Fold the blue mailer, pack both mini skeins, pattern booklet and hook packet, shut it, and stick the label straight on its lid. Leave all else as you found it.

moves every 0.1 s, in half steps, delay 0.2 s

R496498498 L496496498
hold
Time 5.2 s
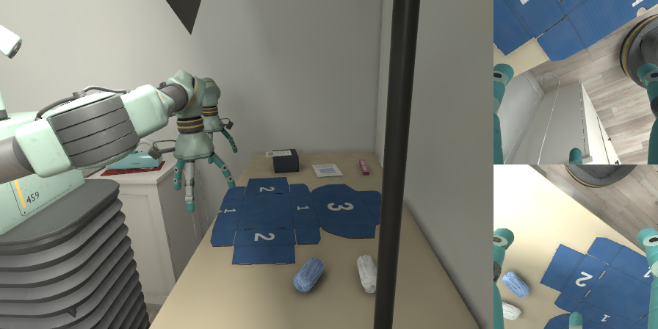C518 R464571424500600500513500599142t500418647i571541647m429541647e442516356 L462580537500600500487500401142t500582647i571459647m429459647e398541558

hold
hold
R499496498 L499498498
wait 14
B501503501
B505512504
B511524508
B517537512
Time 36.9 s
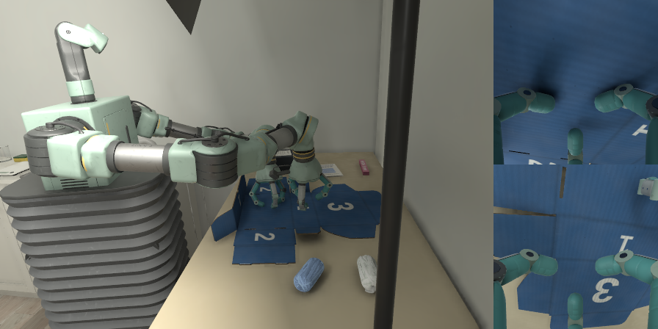C518 R536602460508598517542481589046t500470632i527516632m473515632e478546405 L510620492501598478576514563046t500531630i525482632m474484632e465574558

R507534539498500501500
R503540529502500499500 Li513500505
R505546523505500497500
R509550521508500494500 Li514501505
R511552517509502496500
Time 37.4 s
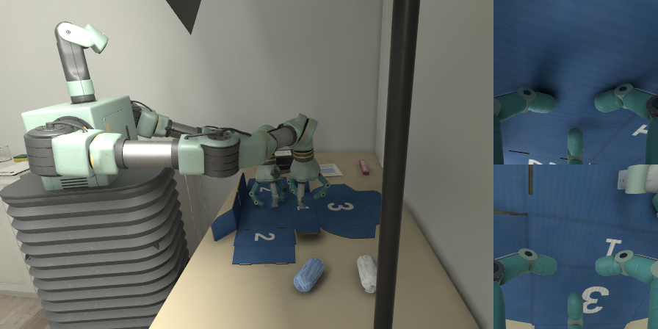C518 R537607470506599513542486590046t500469632i527516632m473515632e479548419 L510620492501597478576514563046t500531630i526482632m474484632e465574557

R510550515509500496500 Li514502505
R507538510
R503524505 Li514502505
R502510503502500499500
Li515503505
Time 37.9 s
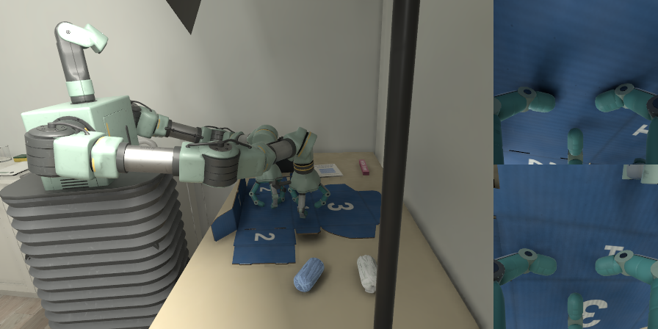C518 R538616473508598518542480588046t500469632i527516632m473515632e478554421 L510620492501597478576514563046t500531631i526483632m474484632e465574557

hold
R502502499 Lt500517510
R502498496 Lt500517510
R501476490 Lt500517511
R501450480 Lt500516511i514503505
R500426460502500499500
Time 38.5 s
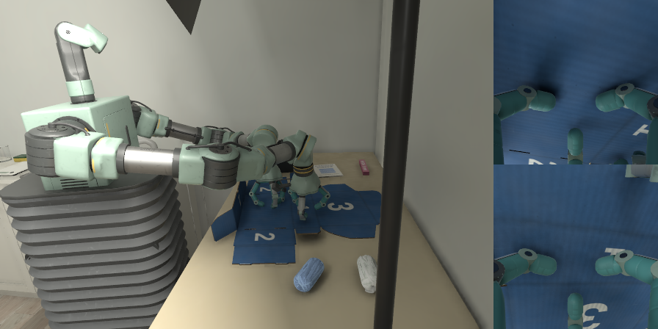C518 R538617474509598519542479588046t500469632i527516632m473515632e477555421 L510620492501597478576514563046t500532631i527484632m474484632e465574557

R497422437504500499500
R494442415508500497500e495476388
R493470402511500495500e489494378
R492494397513500494500e480506376 Li513504505
R492508397514500496500e470520383
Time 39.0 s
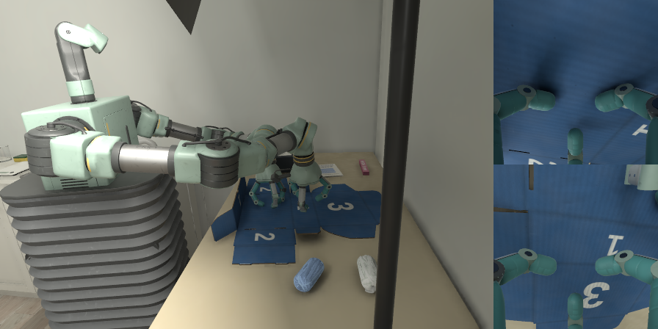C518 R537605466510597520542477588046t500469632i527516632m473515632e478550409 L510620492501597478576514563046t500531631i528484632m474484632e465574557

R492512397514500496500
R492514397514500496500
R494520403513500494500 Lt500516510
R494530418513500494500
R497552452513500494500 L496550501t500515510
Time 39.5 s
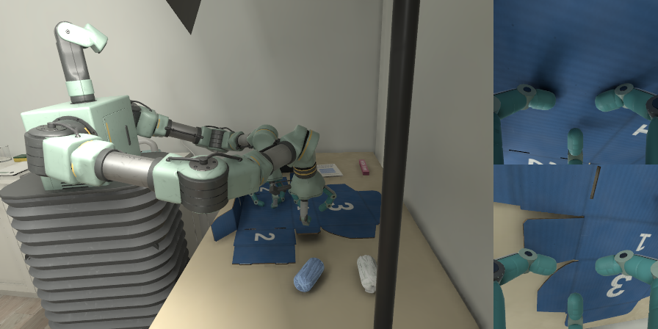C518 R535605446514595529541468585046t500469632i527516632m473515632e473553386 L510620492501598478576514564047t500531631i528485632m474484632e465574557

R501568490512500497500 Li511503505
R505562537506500498500
R509538571495500503500 Li511503506
R511496586479500509500
R511462586468500514500
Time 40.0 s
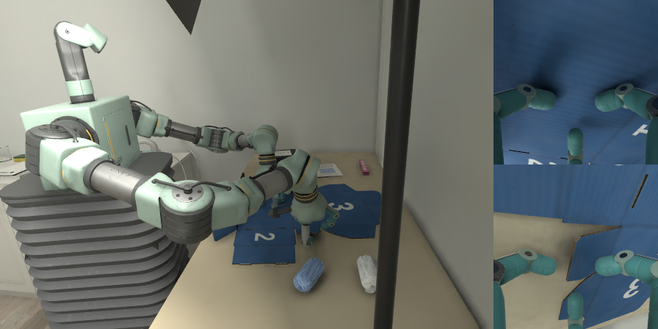C518 R534614437517591537540459582046t500469632i527516632m473515632e467561377 L510620492501598478576514564047t500531631i528485632m474484632e465574557

R513442585467500515500 Li510503505
R511440586470500513500 Lt500514510
R510460592476500511500
R509484597481500508500t500501500
R510516594489500505500
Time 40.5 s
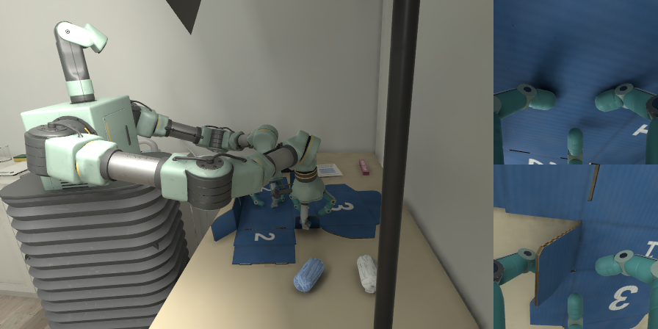C518 R536610453510597521542476588047t500468632i527516632m473515632e476553397 L510620492500598478576514563046t500531631i528485633m474484632e465574557

R509538590498500501500 Li509503505
R508556569506500498500
R506560549511500495500t500502500
R505546526
R503528512
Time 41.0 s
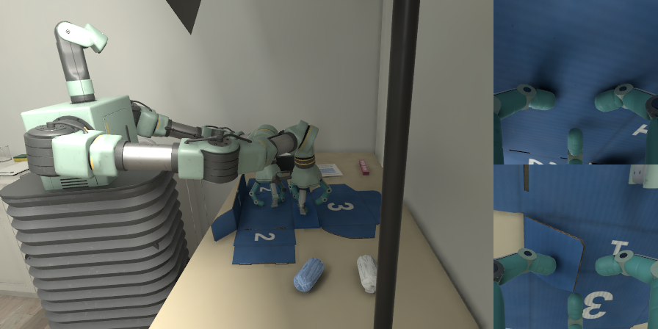C518 R538611470507599515543484589047t500468633i527516632m473515632e478551420 L510620492501598478576514563046t500531631i528484633m474484632e465574557

Li508503505
hold
Rt500499500 Lt500514510
R502502499 Li508504505
R501496497498500501500t500507500i496497500m504498500
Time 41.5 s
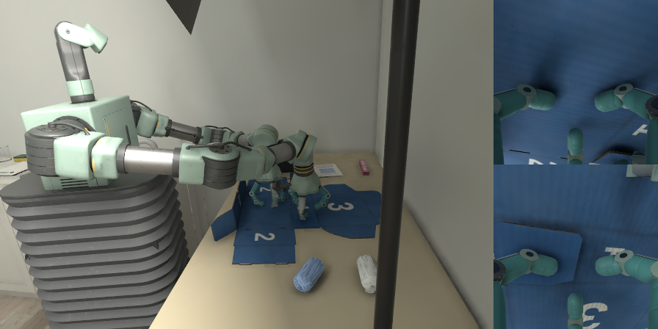C518 R538617474509598518542480588046t500470633i527516632m473515632e477555421 L510620492501598478576514563046t500531631i528484633m474484632e465574557

R500488493495500503500t500503500
R497476485491498504500t500506500m504498500 Li507504505
R496468479489494505500t500504500i496498500m504498500
R491468472486490504500i496498500m504498500
R491472468487484502500t500502500m504498500
R487480466487480499500t500502500i496498500m504498500
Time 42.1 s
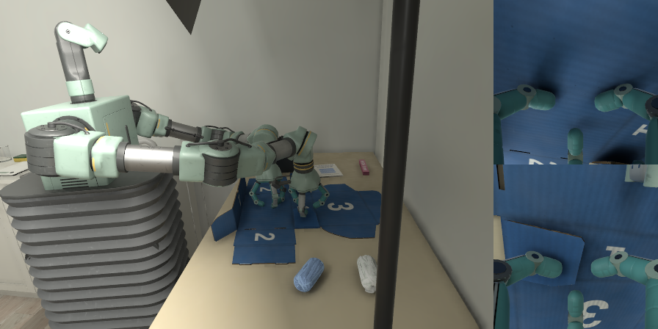C518 R537614472507599515542484589035t500476632i523513632m477513632e478553421 L510620492500598478576514563046t500531631i528484633m474484632e465574557

R486484464487476499500t500502500i496498500m502499500
R485486462487476499500t500503500i496498500m500499499 Li506504505
R483490461488474501500t500503500i501500500m501498499e501486461
R481494457488474501500t500503500m502498499
R482494459490474499500t500503500m501499499 Li506505504
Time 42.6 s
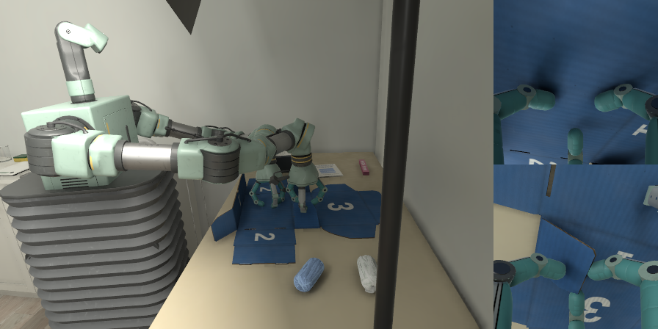C518 R535609466506600507530491595030t500480632i517513633m477515634e479550416 L510620493500597478576514563046t500530631i528484633m474484632e465574557

R486488464490476499500t500503500i501500500
R487488470490480499500t500503500
R492490477492484498500t500503500
Rt500503500 Lt500515510
Rt500503500 Li505505504
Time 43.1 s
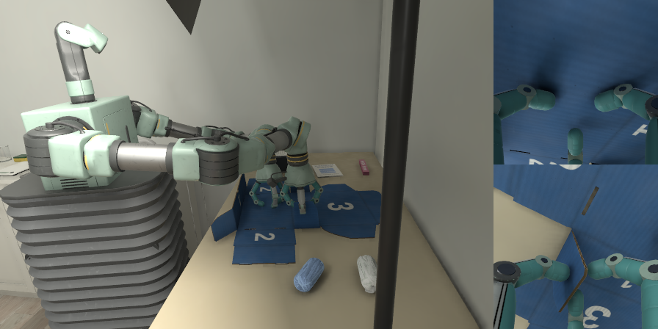C518 R531607458506600501513498599027t500484632i519511632m478513633e478547408 L510620492500598478576514563046t500530631i528484633m474484632e465574557

Rt500503500
Rt500503500
Rt500503500
Rt500503500
Rt500504500 Li505506503
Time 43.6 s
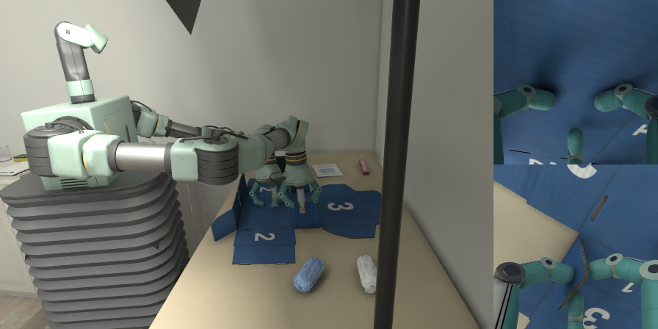C518 R531606456507600499509500600024t500489632i519511632m477513633e478547406 L510620492500598478576514563046t500530631i528484633m474484632e465574557

Rt500504500 Lt500515509
Rt500504500
Rt500502498i495497498m505497498 Li504506503
Rt500506494i488493493m512493493
Rt500510490i483489487m518490488
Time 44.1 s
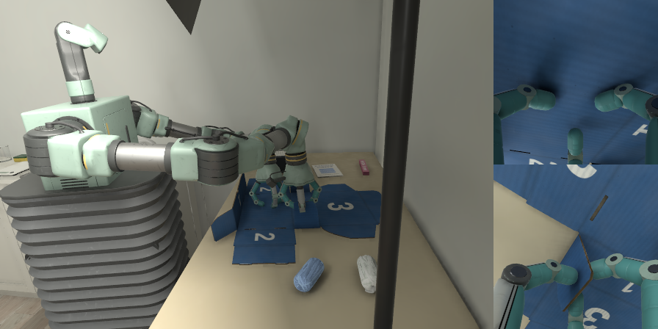C518 R531606456507600499509500600020t500494633i519512632m477513633e478547406 L510620492500598478576514563046t500531631i528484633m474484632e465574557

Rt500512490i484490488m516491489
Rt500513490i487490490m512491492
Ri490490492m508492494
hold
Li503505503
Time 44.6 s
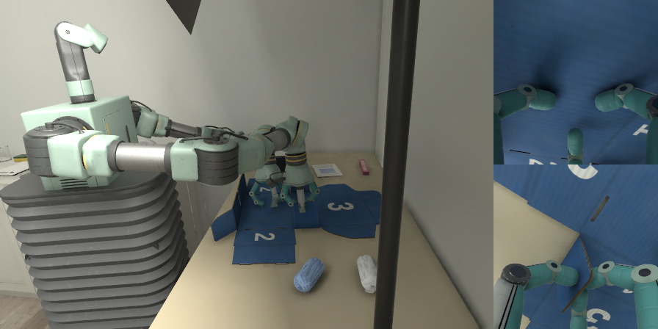C518 R531606456507600499509501600006t500494631i508510628m490510627e478547406 L510620492501598478576514563046t500531631i528484633m474484632e465574557

Lt500514510
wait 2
R483500507 Lt500514510i503505503
R463502510501502497500
R442506514502506496500
R431516515502510496500 Lt500515510i503502504
R426528518504518495500
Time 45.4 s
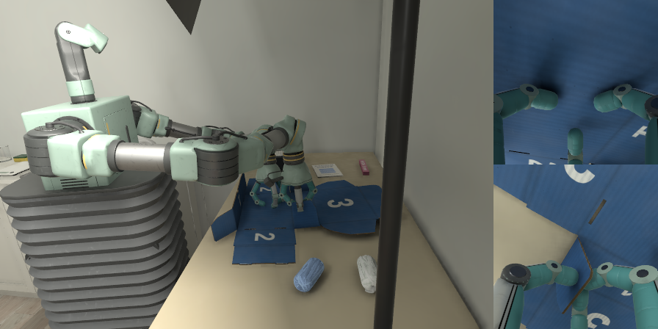C518 R528606456508600498510501600004t500494632i506510628m492510627e478546405 L511620493501598478576514563044t500530631i527487632m474484632e465574558

R428538521505524497500 Lt500516510i504500504
R434550527506532498500 Li504499504
R444558528506536501500
R454566528507534503500t500512493i495489493m505491495 Li504498504
R466572525506528501500 Lt500517510i504497504
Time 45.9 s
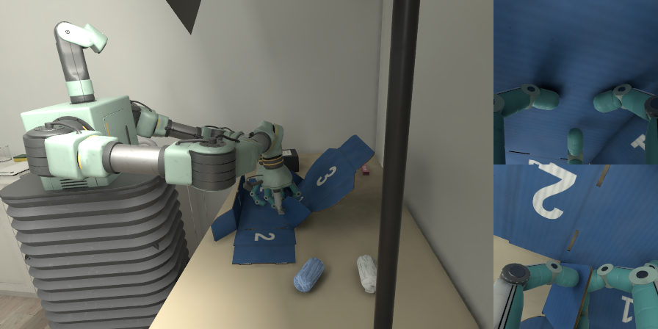C518 R516609459513599498524499597005t500494630i505511628m492511627e477547399 L511620493501598478577513563044t500530631i527488632m474484632e465574558

R479574519504518502500
R488570511i494487492m506491494 Li504496504
R494552506 Li504495504
Rt500513492i495489493m506492495 Lt500518509
Lt500518510i505494505
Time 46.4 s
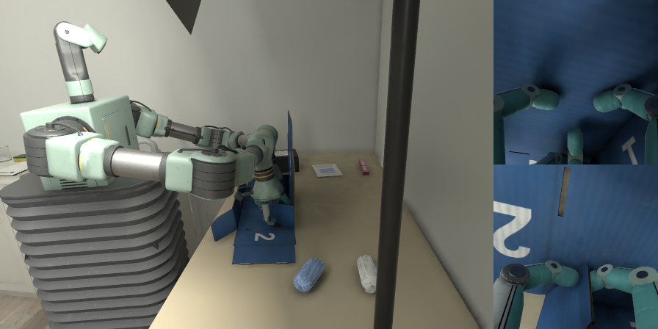C518 R510619463514599498539496592004t500494631i505511627m491510627e477552400 L511620493501598478577513563044t500530631i527488632m474484632e465574558

Li505493505
Lt500518510i505492505
Li505491505
R502528499 L493536497t500524512i515485513m492496509
R501532497 L489510498t500534514i521482516m489494512
R498534497 L487476499t500538514i523480516
R497536495 L487440502t500535509i523480512m491495507
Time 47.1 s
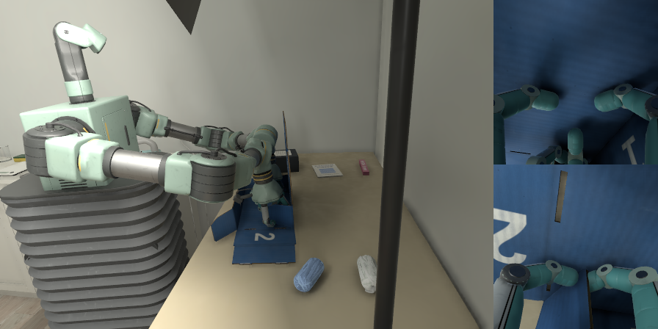C518 R510621463515599498539496592004t500494631i505510627m491509627e476554400 L510619492501598478577513562048t500531633i526487634m470482637e465574557

R497534495 L486410507i524483506
R497534495 L482380509496504501500i508497500
L471370522494516494500t500492501i496506498
L454390540493536486500t500482501i491509498
L443422562493554478500t500482501i493507498
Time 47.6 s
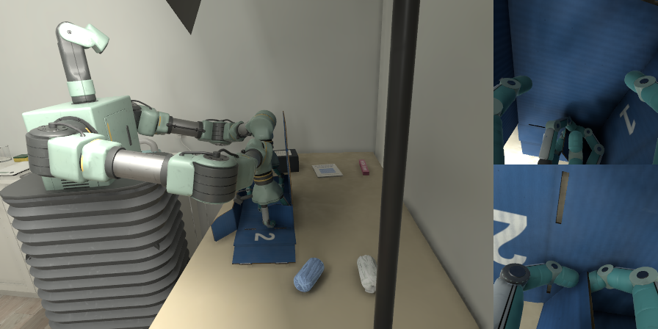C518 R510621463514599499539496592005t500495630i505511627m492510627e476554399 L507604493498597476577516561101t500568645i550467649m458476647e467567560

L434452575492568474500e445482599
L433470580491574472500t500496500e433492602
L433480580490576471500i499501500e423498601
L434484582490576471500
L434484582490574471500
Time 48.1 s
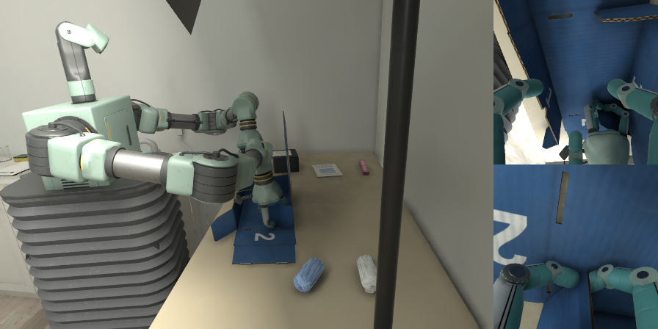C518 R510621463514599498539496592005t500495629i505511627m492510627e476554399 L496591505503596471596505527081t500548646i542475646m458476647e461559576

L436492581490574471500
L438502577490570471500
L450522562492558477500
L466544539494538484500
L488556518498522494500
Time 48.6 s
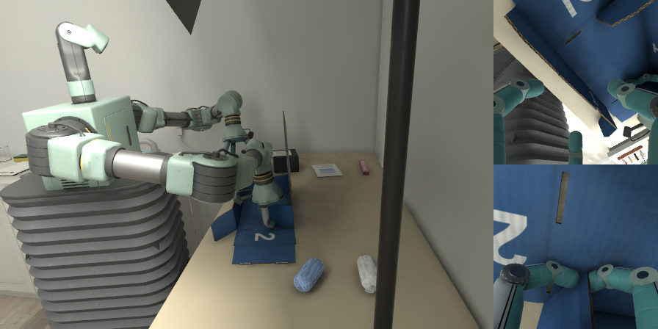C518 R510621463514599498539496592005t500495629i505511627m492510627e476554399 L483589521506592462596485478080t500548646i542476646m458476647e443557595

L502556506499516498500
L517544503500522500500
L526524507500532500500
L534510504500540500500
L542500498500546500500
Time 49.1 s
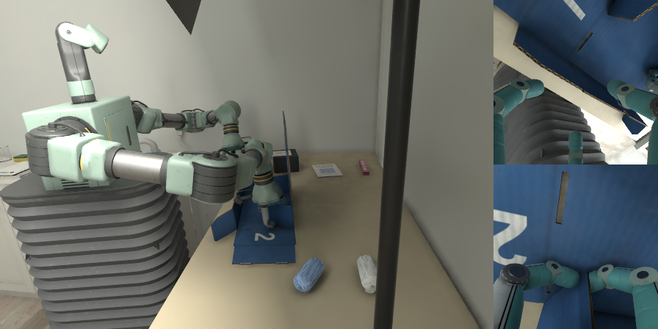C518 R510621463514599498539496592005t500495629i505511627m492510627e476554399 L481599525503591459590480461080t500548646i542476646m458476647e435560600

L546496489500548500500
L551494479500548500500
L548494464502548499500
L544496447502548499500
L528496431502548499500i501502500
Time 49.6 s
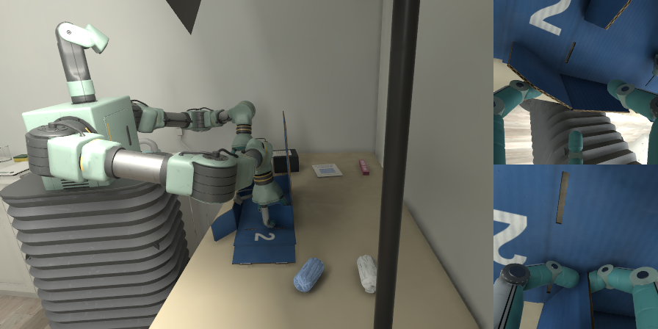C518 R510621463514599498539496592005t500495629i505511627m492510627e476554399 L489599524490591460574480436080t500548646i541474646m458476647e443558595

L510498421500548500500i502503500
L485498416500548500500
L461500420500548500500i501504500
L445500431500544500500
L439502447500540500500
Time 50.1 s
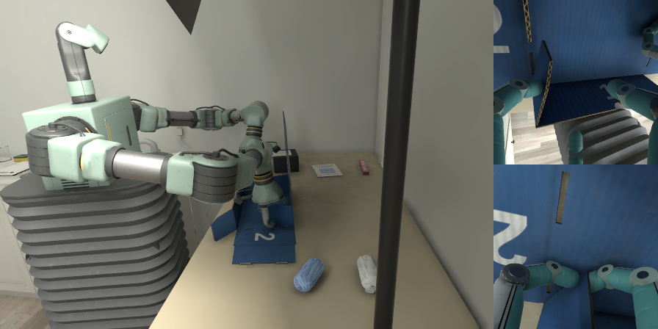C518 R510621463514599498539496592005t500495629i505511627m492510627e476554399 L492599511478591466549480415081t500548646i543475646m458476647e457556582

L446502466500530500500i498502501
L466500482
Li497501500
L495500496i497500500
L499500498498500501500i497500500
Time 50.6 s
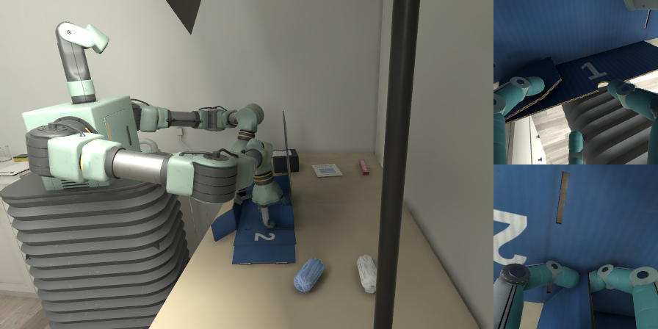C518 R510621463514599498539496592005t500495629i505511627m492510627e476554399 L482599502471592472529480406081t500548646i543477647m458476647e461555577

hold
Li497500500
Li497499499
L502500499
L502486499t500492495i499499499m507504495
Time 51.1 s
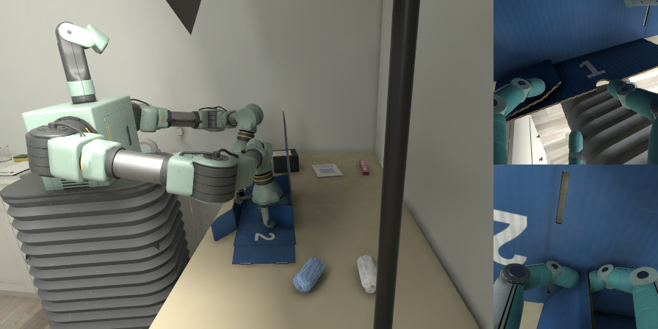C518 R510621463514599498539496592005t500495629i505511627m492510627e476554399 L481599502471591471529479406080t500548646i542477647m458476647e461556577

R494532494 L502464499t500488491m510506491
R493532493 L510444515502492499500t500488490i501500500m510506490
L525440541504478499500t500492492m505503494
R492532491 L541452573507460500500t500497497m504502494e473472542
L555472598509448499500m504502495
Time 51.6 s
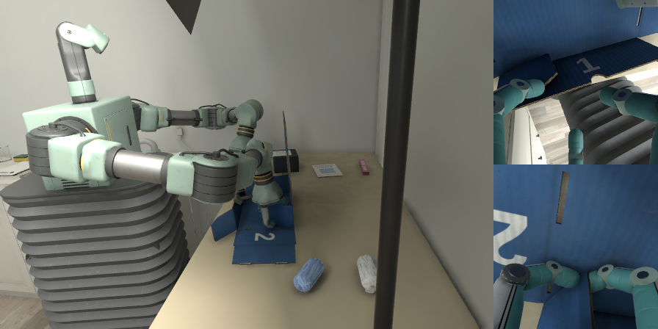C518 R510621463514599498539496592005t500495629i505512627m492511627e476554399 L482594503472591471530480407064t500536637i542476646m469482638e462554577

L564490611509440499500t500501501
L567502616511438498500m502501499
L567508616511436498500t500499499
L566512617511436498500t500498501i496502500m502501499
L563520617511436498500t500495501i486507498m508505496
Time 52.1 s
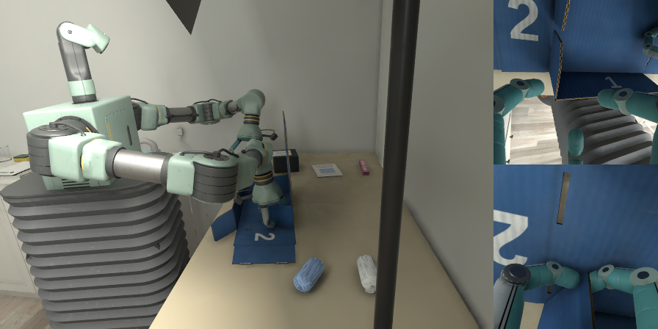C518 R510621463514599498539496592005t500495629i505512627m492511627e476554399 L494590522483593468561484422060t500535636i542476646m473484633e454549587

L563528617511436498500t500500501i494503496m499500500
L560538616511436498500t500500496i490506486m498499501
L559544614511436498500t500501496i494504488
L551556603509442496500t500499497i498501494
L540572579509454496500t500498500i500499500m501500500
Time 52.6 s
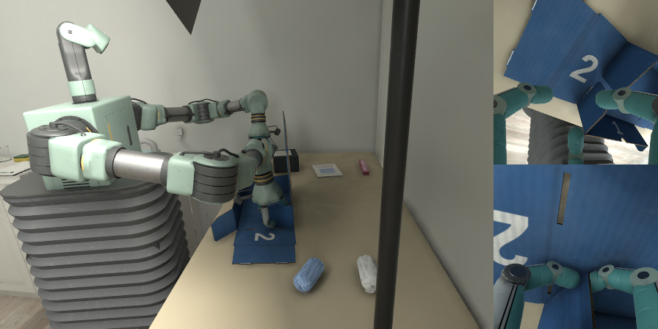C518 R510621463514599498539496592005t500496629i505512627m492511627e476554399 L507595546498595470588487455048t500532634i530483638m474485632e447549594

L527582552508468497500t500496501i493504498m508504497
L515580523t500501501i498501498m499500500
L506564506t500500499i498501499m501501500
Li502499500m496498502
Lt500500499i502499500
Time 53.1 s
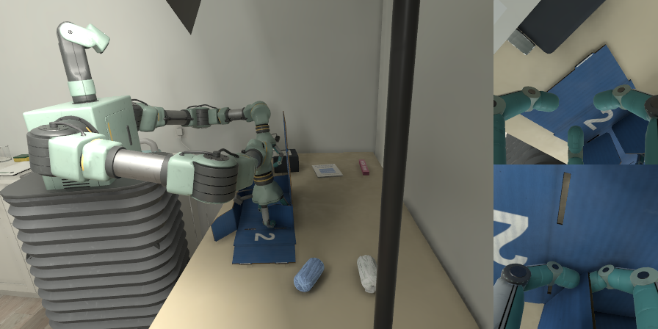C518 R510621463514599498539496592005t500496629i505512627m492511627e476554399 L514609559507597475597488479041t500530634i525486633m477486631e443555596

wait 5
L499496498
hold
hold
hold
hold
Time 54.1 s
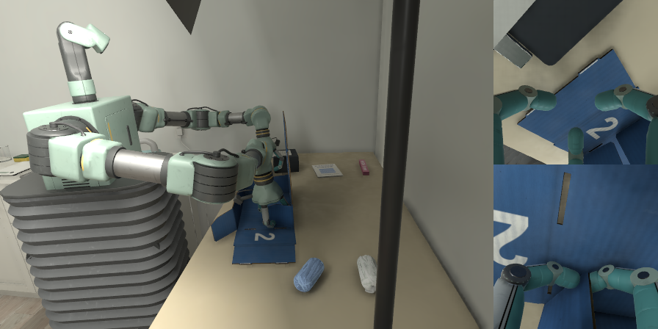C518 R510621463514599498539496592005t500496629i505512627m492511627e476554399 L514612559507597475597487479045t500531632i527484633m474485633e443557595

L502512496
L506526494
L504538492
L504538492
L502530492
R491532494 L499520488
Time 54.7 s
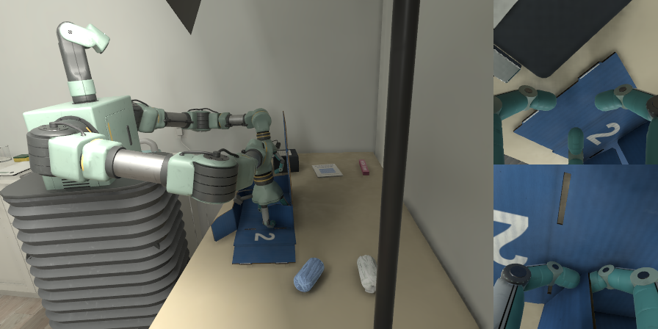C518 R510621463514599498539496592005t500496629i505512627m492511627e476554399 L514616558507597475597488479045t500531632i527484633m474485633e444558595

R492532496 L498510479
R492532498 L496504472
R493532500 L498502472497500499500
R492532503 L497502478
L499502484494500499500
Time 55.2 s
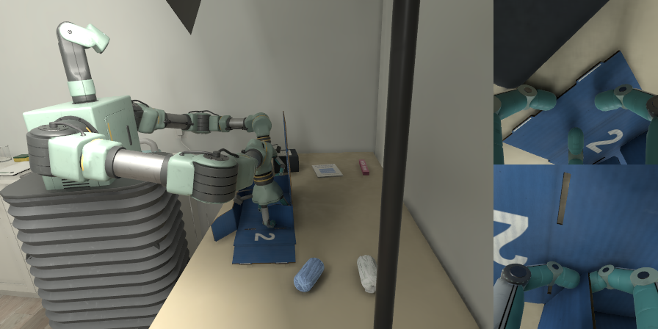C518 R510621463514599498539496592005t500496629i505512627m492511627e476554399 L514619556507597476597487479046t500531632i529485633m474485633e444561594

Li494500500
Li492501500
Li491501499
Li489501499
Li488501499
L499504491496500501500i487501499
L499502491492500498500i486501499
L499502491487500499500i486501498e491516501
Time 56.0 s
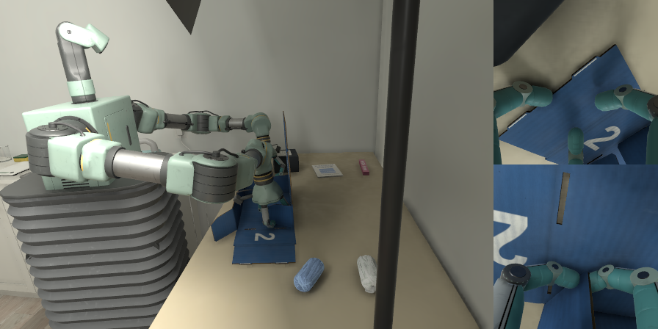C518 R510621463514599498539496592005t500496629i505512627m492511627e476554399 L514619555508596475597486479049t500531632i533484633m474485633e444561593

L499500491486500497500i486502498e489518502
L498498489484500498500i485502497
L498494489484500498500i485502497
L498492489483500497500i485502496
L498488489483500497500i484502496
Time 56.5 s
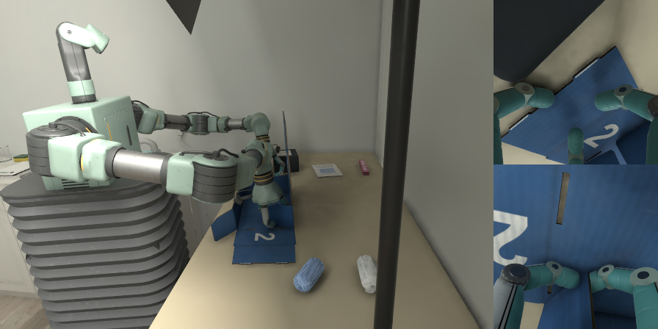C518 R510621463514599498539496592005t500495629i505512627m492511627e476554399 L514618555510595470597484480047t500531632i530484634m474485633e442562594

L498486489485500496500
L499484488i483502495
L498480487489500498500i483502494
L499478484i483502494
L498474482490502499500i483502494
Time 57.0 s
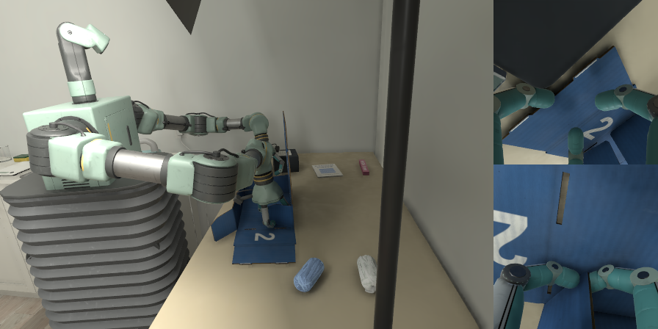C518 R510621463514599498539496592005t500495629i505512627m492511627e476554399 L514616556512592462596480482047t500531632i529484634m474485633e439563596

L497474481490502499500
L497472478
L498472475
L498470472i489500498
R493532500 L498472472501500502500i491500499
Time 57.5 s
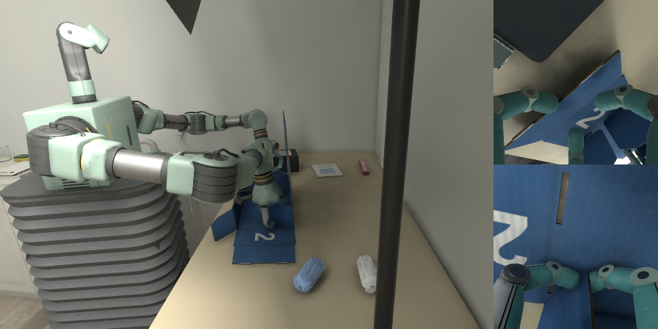C518 R510621463514599498539496592005t500495629i505512627m492511627e476554399 L514612555513590458596478482043t500531632i524486630m474485633e439562597

R491532497 L498474479504500502500i495499501
R491532494 L499474496507500503500i499498503
L493482512509500503500i501497503
L478498524512502504500i503497503
L467520529515504504500i504497503
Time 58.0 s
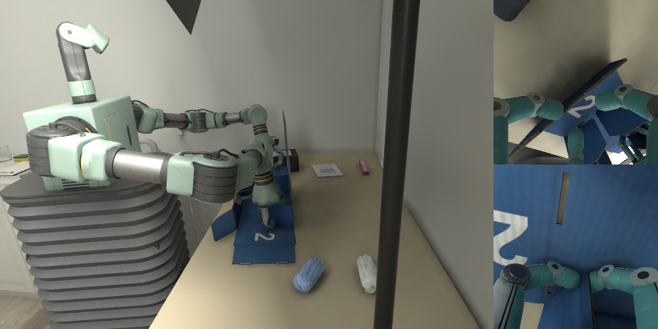C518 R510621463514599498539496592005t500496629i505512627m492511627e476554399 L514606552512590459596479481039t500531632i517486629m474485633e440559597

L462538533515506504500i504497502
L468548528515504504500i504498501
L481550522i505500500
L492540513508502502500i504502500
L499524506i503502499
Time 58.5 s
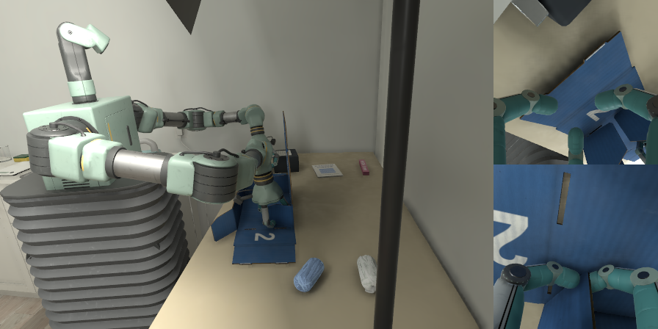C518 R510621463514599498539496592005t500496629i505512627m492511627e476554399 L508610558509594467596483477044t500531632i522482633m474485633e437558599

hold
L502502499501500502500
hold
hold
hold
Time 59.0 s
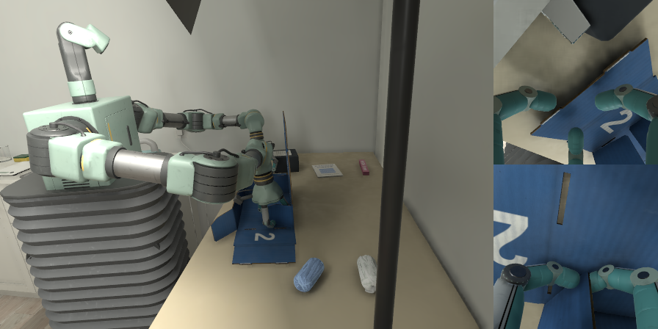C518 R510621463514599498539496592005t500496629i505512627m492511627e476554399 L507615560508595470596484476045t500531632i526484632m474485633e436559599

L499508491503500501500
L498518482
R491532494 L497522473
L496516469
L498506475
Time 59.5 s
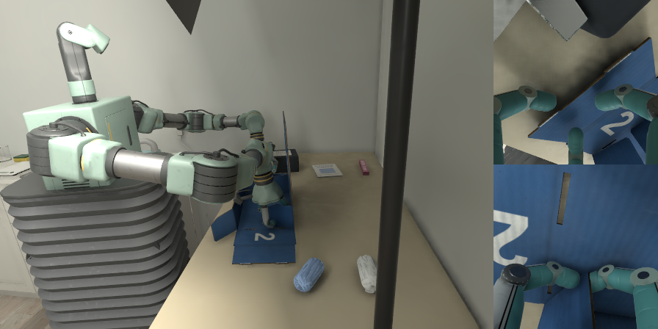C518 R510621463514599498539496592005t500496629i505512627m492511627e476554399 L507617558507595471596485476045t500531632i527484632m474485633e437560599

L498496482497500499500
L499488488493500497500
L500480493491500497500
L500474493491500497500
L498468489492500498500
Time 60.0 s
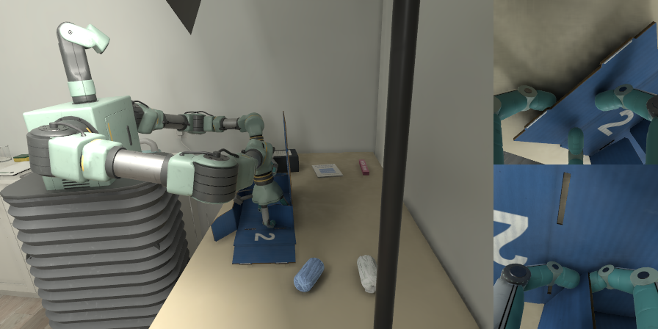C518 R510621463514599498539496592005t500496629i505512627m492511627e476554399 L507618555508595469596485476045t500531632i527484632m474485633e437561598

L499464484492500498500
L497460478489500498500
L498462468489500498500
L496466462489500498500
L498478468492500498500i499501500
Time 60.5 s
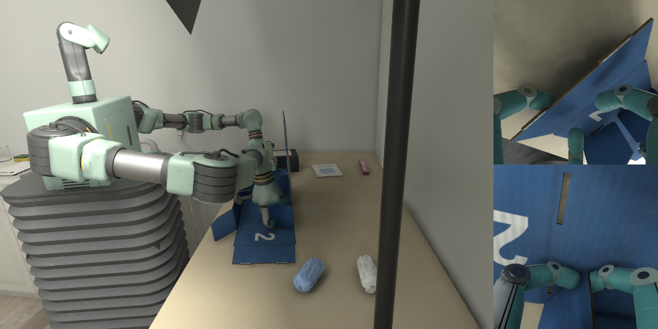C518 R510621463514599498539496592005t500496629i505512627m492511627e476554399 L507612552509592463596481477046t500531632i527484632m474485633e436560599

L497486478
L499494491
hold
hold
L492468481494506499500t500503503i502498505m495497505
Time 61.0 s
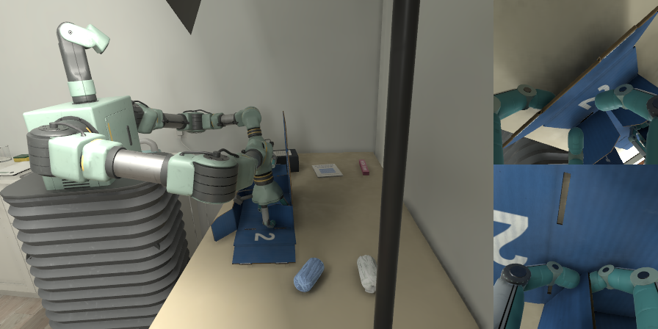C518 R510621463514599498539496592005t500496629i505512627m492511627e476554399 L506608548510591459595479478046t500531633i528484633m474485633e436560599

L484438465489510498500t500507509i508495513m491495511
L477408443486514497500t500520513i519488515m483490512
L472398432488514496500t500521510i518488510
L475400418492510498500t500515505i518488504m488493504
L477406407494506499500i510492501
L480420398
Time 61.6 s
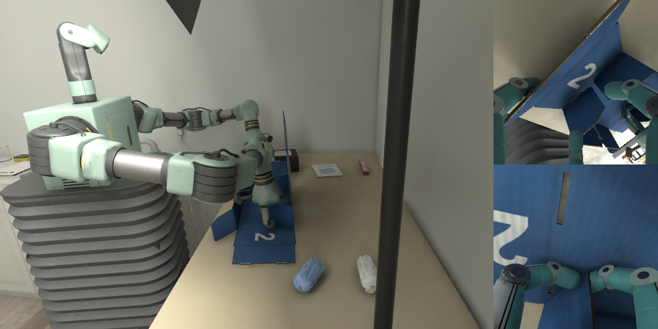C518 R510621463514599498539496592005t500496629i505512627m492511627e476554399 L503597541509588453594476474084t500548645i548474648m459476645e437557600

L482434390t500502500i498499500m498499500
L486454382i493501500
L488472376500498500500i491502499
L495500376501488502500i483506501e564526434
R493532497 L500524377504476502500i470514504
